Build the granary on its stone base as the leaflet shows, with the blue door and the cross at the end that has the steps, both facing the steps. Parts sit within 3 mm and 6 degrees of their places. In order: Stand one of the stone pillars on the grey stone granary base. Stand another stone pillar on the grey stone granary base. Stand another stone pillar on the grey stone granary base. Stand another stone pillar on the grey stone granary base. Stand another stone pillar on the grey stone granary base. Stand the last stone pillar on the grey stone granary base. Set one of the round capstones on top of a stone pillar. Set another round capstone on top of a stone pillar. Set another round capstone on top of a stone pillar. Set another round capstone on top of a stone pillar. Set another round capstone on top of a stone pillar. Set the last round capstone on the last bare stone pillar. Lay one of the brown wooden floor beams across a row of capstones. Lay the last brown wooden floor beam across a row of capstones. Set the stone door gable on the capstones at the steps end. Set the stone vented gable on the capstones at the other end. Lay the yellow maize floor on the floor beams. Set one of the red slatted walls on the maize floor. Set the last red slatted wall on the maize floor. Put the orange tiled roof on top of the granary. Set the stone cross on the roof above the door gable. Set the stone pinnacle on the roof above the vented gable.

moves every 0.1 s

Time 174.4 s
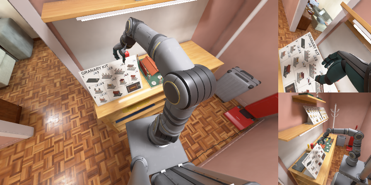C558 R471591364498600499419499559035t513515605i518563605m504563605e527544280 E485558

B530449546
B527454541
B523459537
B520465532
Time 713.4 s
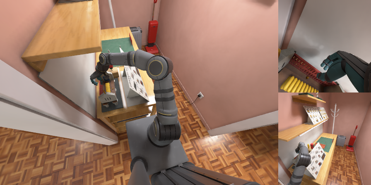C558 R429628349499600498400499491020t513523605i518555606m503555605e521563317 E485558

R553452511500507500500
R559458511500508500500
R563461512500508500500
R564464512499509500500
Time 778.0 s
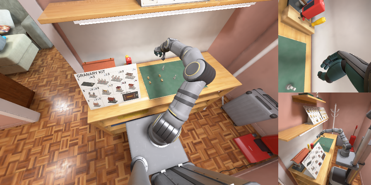C559 R543626421529588536424499565015t513526603i518553604m504557604e557567312 E485558

R552544522508488493500t500495502i500505502m500500501
R547549520508489494500i500504501
R536553515507491494500
R526553511506492496500t500498500i500501500
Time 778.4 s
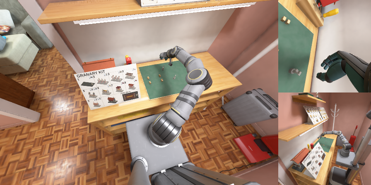C559 R557642428530583547416499555021t513523605i518557606m503556605e567582317 E485558

R515546506504494497500
R508538503503496498500
R503527501
R501518501
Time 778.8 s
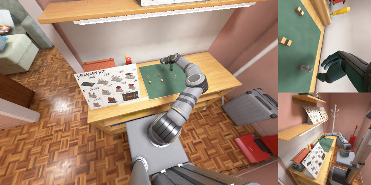C559 R560653429530581551414500551022t513522605i518557606m503556605e571592319 E485558

R500510500
R499505500
R499502500
hold
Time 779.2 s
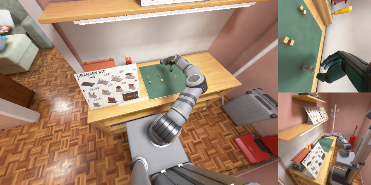C559 R560655429530581551414500551022t513522605i518557606m503556605e571593319 E485558

R500501500
hold
R500500500
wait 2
R500510500
R501520499500500499500
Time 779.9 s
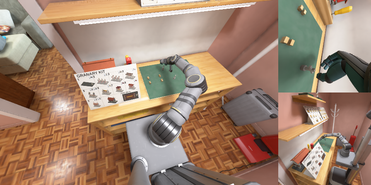C559 R560656429530581551414500551022t513522605i518557606m503556605e571594319 E485558

R501526499
R500524499
R500517499
hold
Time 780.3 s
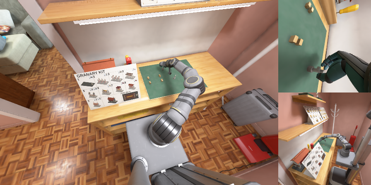C559 R560663429530581551414500551022t513522605i518557606m503556605e571598320 E485558

hold
R500501500
hold
hold
Rt500505500i500494500m500495500
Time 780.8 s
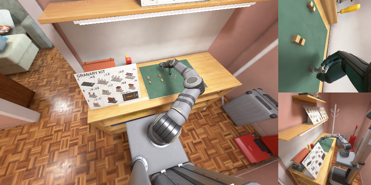C559 R560665429530581551414500551022t513522605i518556606m503556605e571598320 E485558

hold
Rt500505500i500494500m500495500
Rt500505500i500493500m500494500
Rt500505500i500494500m500495500
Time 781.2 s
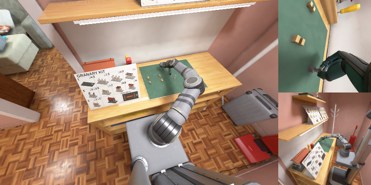C559 R560665429530581551414500551008t513528605i518549606m503549606e571598320 E485558

Rt500505500i500493500m500494500
Rt500501500m500494500
Rt500503499i500496498m500499499
Rt500508497i500494497m500499498
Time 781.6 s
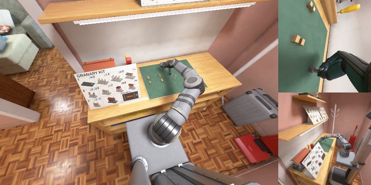C559 R560664429530581551414500551005t513528605i518545606m503546606e571598320 E485558

Rt501513496i499493497m500499498
R500494500t501514495i499493497m500497498
R499482500t501512496
R494469499500498500500
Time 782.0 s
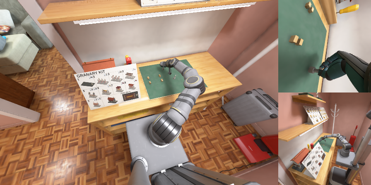C559 R560662429530581551414500551003t513530604i518546606m503547605e571597320 E485558

R484458498500495500500i499492497
R471453497500491500500
R460453496500488500500
R452455496500486500500
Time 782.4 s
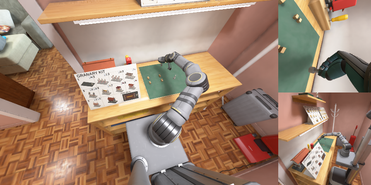C559 R551648428526581553410500543003t513530604i517546606m503547605e570589318 E485558

R448458495500485500500
R446459495500485501500e490486502
R445460494500486501500e488486502
R446460493500488500500e486485502
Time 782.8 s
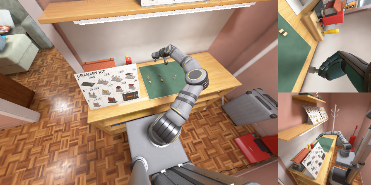C559 R534635426517581557404500528003t513530604i517546606m503547605e567584318 E485558

R446459492500490500500
R447458491499493500500
R448456491500495500500
R449456490
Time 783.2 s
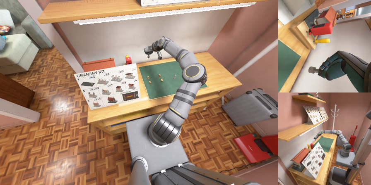C559 R517621423512581558402500520003t513530604i517546606m503547605e561577319 E485558

R449456489
R448457488
R446459487
R444464485500499501500
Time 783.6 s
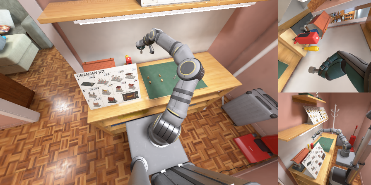C559 R501608420512581558402500520003t513530604i517546606m503547605e552569318 E485558

R441469484500498501500
R439477482500496501500
R438485481500495500500
R437493481500492500500
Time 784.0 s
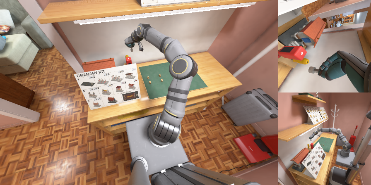C559 R481601414509581558401500516003t513530604i517546606m503547605e543565317 E485558

R436499481500489500500
R436504483500485500500
R436509485500481500500
R438510487500479500500
